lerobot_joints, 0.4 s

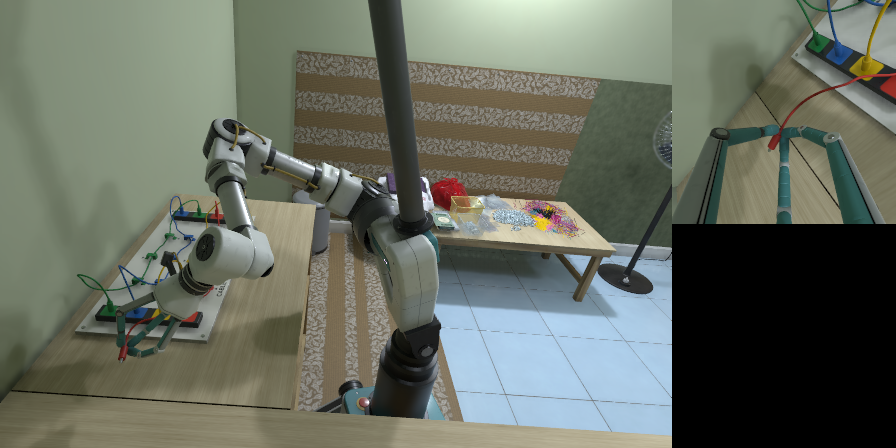R joints 131 13 -104 120 70 -88 -71, 667 83 106, 63 -10 -77, -77 -1 -63, 3, tips 0 -15 198, 2 0 198, -6 4 199. Torso joints 142. Base. Camera 466 719 732, -25 -83 -49, -97 24 8
{"j1.pos": 131.5, "j2.pos": 13.3, "j3.pos": -104.4, "j4.pos": 119.5, "j5.pos": 69.8, "j6.pos": -87.6, "j7.pos": -71.0, "grip.pos": 2, "thumb_x.pos": 0.0, "thumb_y.pos": -14.9, "thumb_z.pos": 198.2, "index_x.pos": 2.0, "index_y.pos": 0.1, "index_z.pos": 198.4, "middle_x.pos": -5.6, "middle_y.pos": 3.8, "middle_z.pos": 199.1, "t1.pos": 141.9, "forward.pos": 0.0, "left.pos": 0.0, "turn_left.pos": 0.0}

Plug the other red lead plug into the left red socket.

{"j1.pos": 143.1, "j2.pos": 5.9, "j3.pos": -107.1, "j4.pos": 114.8, "j5.pos": 89.1, "j6.pos": -101.1, "j7.pos": -97.8, "grip.pos": 3, "thumb_x.pos": 0.0, "thumb_y.pos": -6.1, "thumb_z.pos": 195.4, "index_x.pos": -10.4, "index_y.pos": -5.9, "index_z.pos": 192.6, "middle_x.pos": 7.6, "middle_y.pos": -4.9, "middle_z.pos": 193.0, "t1.pos": 140.8, "forward.pos": 0.0, "left.pos": -0.1, "turn_left.pos": 0.0}
